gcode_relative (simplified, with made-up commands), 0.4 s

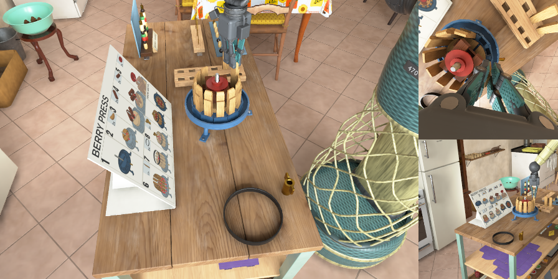R 604 -285 203, 0 0 -100, -95 -30 0, 8. Base. Camera 909 414 726, -19 -61 -77, -95 32 -1

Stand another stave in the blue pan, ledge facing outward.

G91 G1 X0.2 Y0.0 Z-1.5 A0.0 B0.0 C0.0 S0.0
